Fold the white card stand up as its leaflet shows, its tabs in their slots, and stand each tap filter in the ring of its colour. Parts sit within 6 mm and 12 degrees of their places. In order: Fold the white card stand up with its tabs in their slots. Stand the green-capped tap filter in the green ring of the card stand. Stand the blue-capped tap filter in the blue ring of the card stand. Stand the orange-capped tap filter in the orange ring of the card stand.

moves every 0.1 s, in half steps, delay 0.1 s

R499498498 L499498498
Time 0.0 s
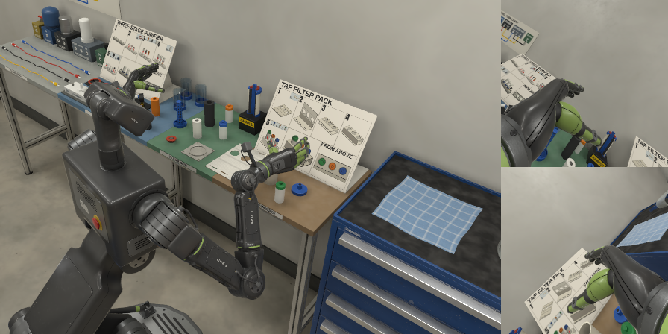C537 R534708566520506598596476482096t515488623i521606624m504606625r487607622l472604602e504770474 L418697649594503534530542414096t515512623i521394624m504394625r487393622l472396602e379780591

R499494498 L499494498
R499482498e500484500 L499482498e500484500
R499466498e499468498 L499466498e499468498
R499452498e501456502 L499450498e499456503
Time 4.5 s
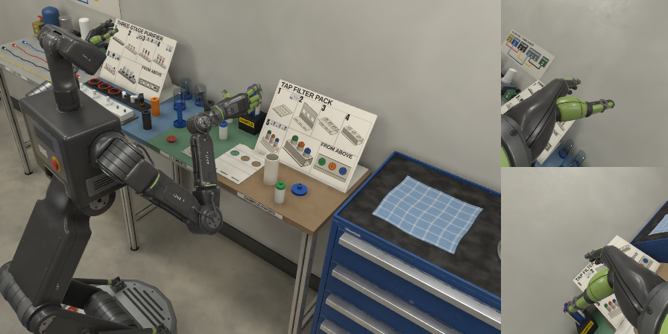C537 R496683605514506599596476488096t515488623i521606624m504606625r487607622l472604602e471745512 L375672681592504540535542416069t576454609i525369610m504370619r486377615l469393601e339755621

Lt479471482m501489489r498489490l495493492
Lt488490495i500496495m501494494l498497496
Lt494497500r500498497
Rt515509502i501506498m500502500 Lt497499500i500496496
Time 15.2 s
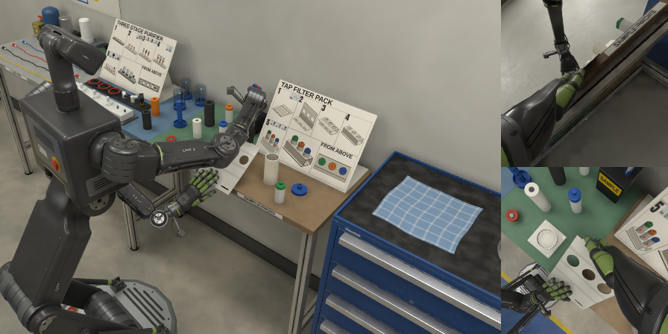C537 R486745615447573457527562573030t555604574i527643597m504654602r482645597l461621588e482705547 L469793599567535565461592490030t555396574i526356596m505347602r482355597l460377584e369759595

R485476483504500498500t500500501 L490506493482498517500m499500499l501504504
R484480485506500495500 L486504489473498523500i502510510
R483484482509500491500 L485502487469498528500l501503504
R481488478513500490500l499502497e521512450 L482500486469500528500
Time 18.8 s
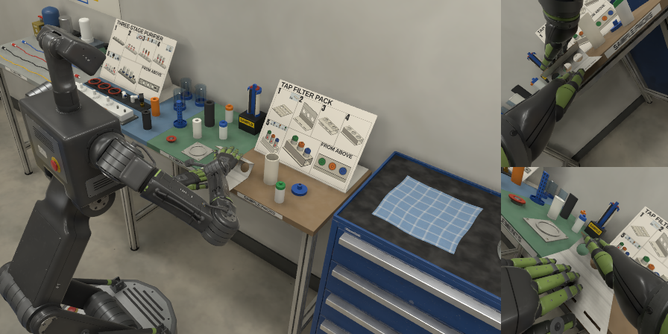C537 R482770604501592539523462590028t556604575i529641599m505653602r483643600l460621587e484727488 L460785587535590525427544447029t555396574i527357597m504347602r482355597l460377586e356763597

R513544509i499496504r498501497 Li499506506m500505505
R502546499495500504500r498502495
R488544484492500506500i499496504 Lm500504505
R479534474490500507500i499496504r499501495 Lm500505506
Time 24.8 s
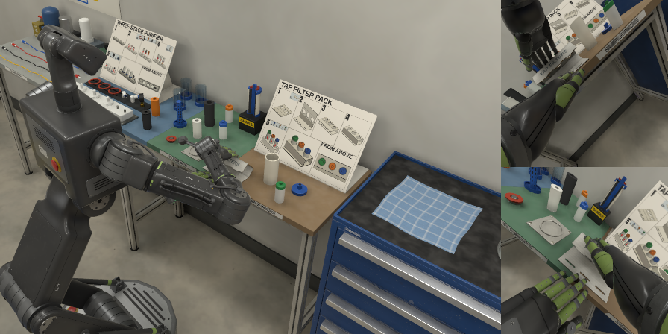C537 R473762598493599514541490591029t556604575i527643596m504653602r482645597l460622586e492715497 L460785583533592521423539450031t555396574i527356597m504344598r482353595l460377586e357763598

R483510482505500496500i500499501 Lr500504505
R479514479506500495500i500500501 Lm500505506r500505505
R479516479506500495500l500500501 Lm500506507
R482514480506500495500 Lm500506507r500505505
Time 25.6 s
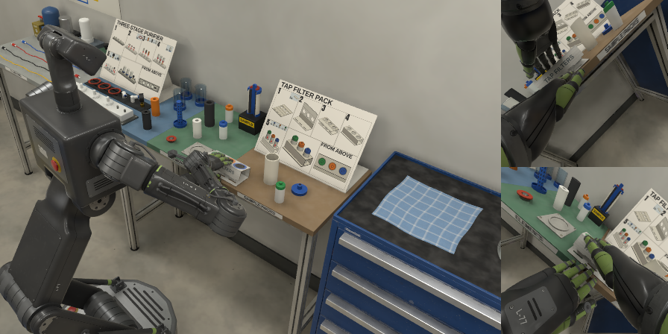C537 R468767592499598521540481590030t556604575i527644596m504654601r482645597l460622586e489720489 L460785583534592522423540450030t555396574i527356597m504345600r482355597l460377586e357763598

R497500499i500499501m500499502 Lm501508509
R498500501500500500500 Lm500508509
Rl500499501
Lm500509509r500503503
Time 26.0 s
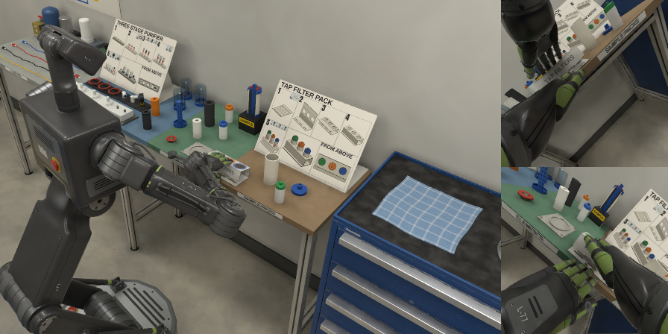C537 R468767592500598522540480590030t556604575i527644596m504654601r482645597l461623585e488720489 L460785583534592522423540450030t555396574i527356597m504345601r483356598l460377586e357763598

Rm500499501l499499500
R497504499l499501499 Lm501509509
R495508498i500498502l499500499 Lm501509510
R494506496 Lr500502502
R493504494m501498503
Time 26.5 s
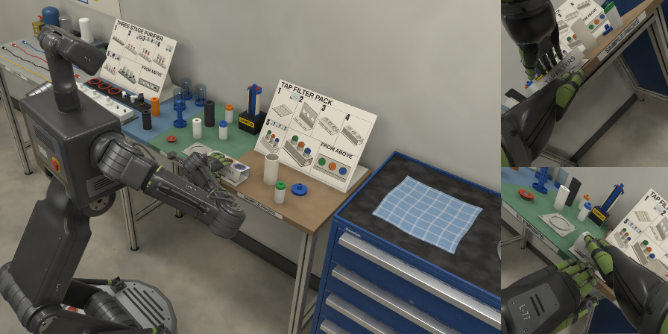C537 R468768591500598522539480590030t556604575i527644596m504655600r482645597l460623585e488720488 L460785583534592522423540450030t555396574i527356597m504346601r483356599l460377586e357763598

R493502494m501497503
R493502494m501498503 Lm500510510r499501502
Ri500499502m501498502l501500500
R497500499m501497503 Lr499501501
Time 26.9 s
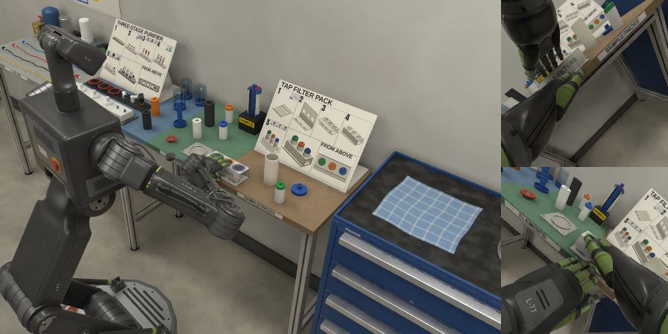C537 R467768590500598522540480590030t556604575i527643597m504655600r482645597l460622585e488721488 L460785583534591522423540450030t555396574i527356597m504346601r482356598l460377586e357763598

Ri500499501m501496504 Lm500509509r499501500
Ri500500499m501496504 Lm501510509
Ri500501498m501498501
Lr500501501
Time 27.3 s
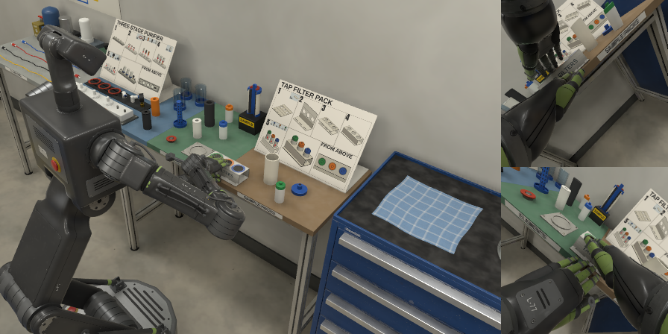C537 R467768590500598522539480590028t556604575i527642598m504652604r482645597l461622585e488721487 L460785583534592522423540450030t555396574i527356597m504346601r482356598l460377586e357763598

R497504499 Lm500511511
R495512498m500499499 Lm500510510r500502502
R494518496m500499499
R494520496m500500498 Lm500511511
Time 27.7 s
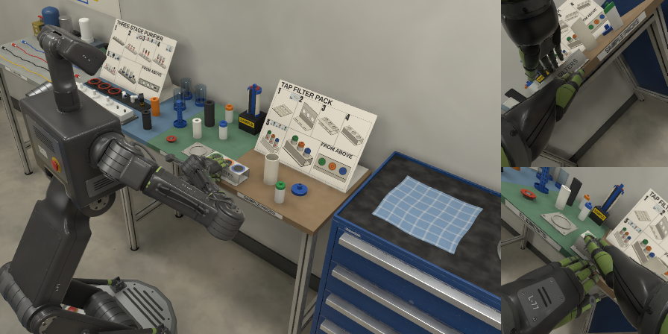C537 R466769590500597523539479589030t556604575i527643597m504654601r482645597l461622585e487721487 L460785583534592522423540450030t555396574i527356597m504346601r482356598l460377586e357763598

R497512499m501499499 L496506502m500511512r500501501
R501494502i500499502m501498500e508488507 L496498502
R503480507i500499502m501497502l500499501 L496490502r500500501
R507472510m500496503l500500501 L499488503m500510510r500499500
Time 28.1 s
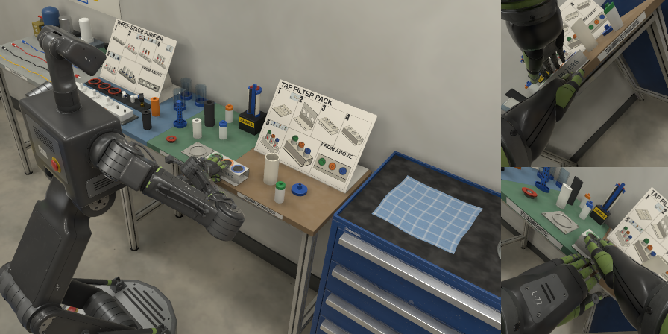C537 R466769590500598522539480590031t556604575i527644597m505655597r482645597l461622585e487721487 L460784583534592521423540450028t555396574i527356597m505349604r482357599l460377586e357763598

R506466513m500497505 L499488503m500506506r500499499
R509458514i500500499m499499504l500501500 L498486501m500504504r500499499
R511448515 L495476504m499502502
R521438512500504500500m500499502 L493456512498496501500m499500500
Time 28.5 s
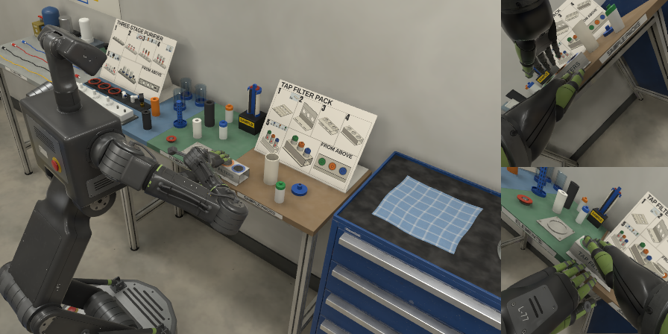C537 R469762592499598521540481590029t556604575i527643597m505653601r482645597l460623585e489718489 L460781583532592520422538450025t555396574i527356597m505355611r482355598l460377586e358762598

R531438505503510501500m500501500l500500499 L486440522496492500500m500494493e509494509
R542450487505522502500m500501500l500499500 L478430537492486497500m500492492e504494514
R552466469506532504500 L470426549491484495500m500494493e499496516
R557474462506536504500m500500499 L468426555491482495500m500496496e502496514
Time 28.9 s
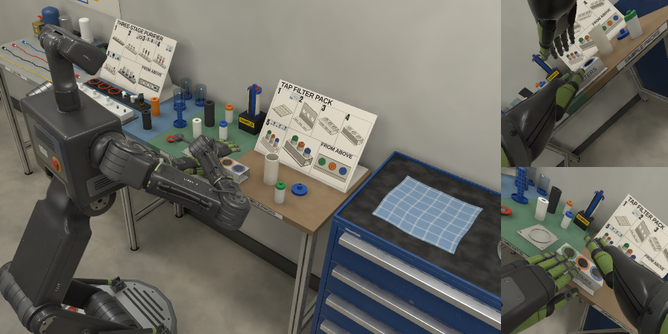C537 R477750591501597524550479584030t556604575i527643596m504654602r482645597l461622585e491712488 L456768590532593519427537443028t555396574i527356597m504348604r482355598l460377586e359762599

R559474461506536504500m500501498 L468426555489482496500m500499498
R560474463506536504500l500501500 L468426555489482496500
R559474461506536504500m500501498 L468426555491482495500
R557474462506536504500m500502497 L468426555491482495500
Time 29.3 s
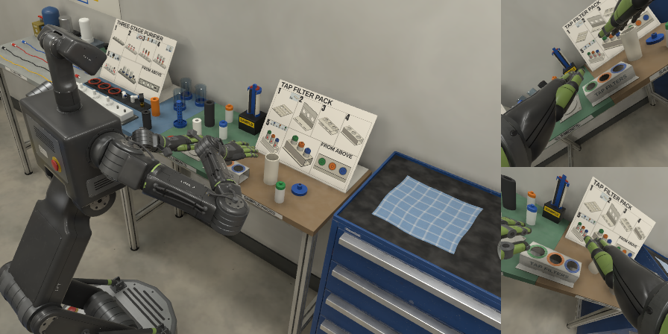C537 R490745583504596528572478566029t556604575i527643596m504652604r482645597l460623585e490708480 L450752602533593516436534431029t555396574i527356597m504347602r482355598l460377586e360761602

R554474464506534504500 L469430552492482497500e530486517
R546478470505530502500m500503497 L472440544492484497500e530484517
R534484478504522500500 L479456532495488498500
R516490488m500503496 L490478516497494499500
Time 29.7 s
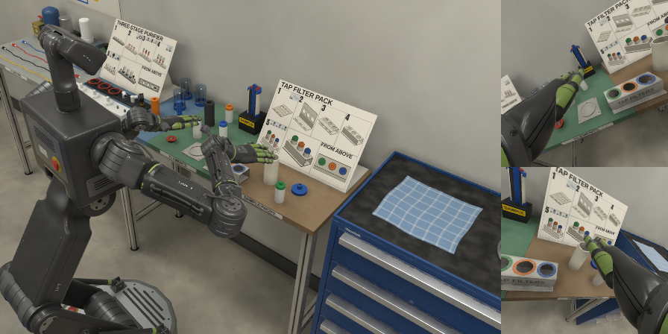C537 R502740576509595531586477546029t556604575i527643596m504652604r482645597l460623585e489705474 L444739612534593514446531422029t555396574i527356597m504347602r482355598l460377586e365758605

R503496496500504500500m500502497 L495492504
Rm500500499
Rm500499501
Rm500499501
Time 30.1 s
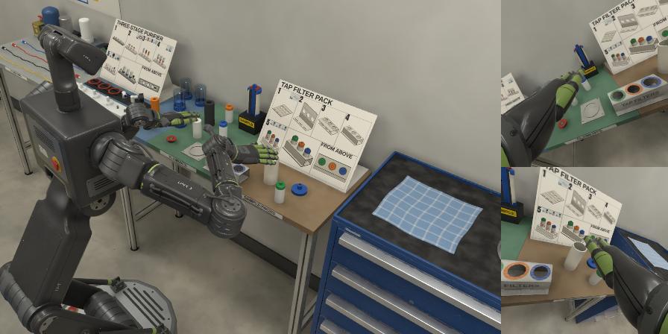C537 R503740575509595531587477543030t556604575i527643596m504654602r482645597l460623585e489704473 L443737613534593514448531421029t555396574i527356597m504347602r482355598l460377586e367757606

hold
R496498500
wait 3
R496496502 Lt506504502i500503503m500501501
Lt521524515i499511511m501509508r501514512l500502502
Lt520553534i498525522m501521517r503561522l503530518
R497498499 Lt494581546i497533523m502533519r506597496l513569509
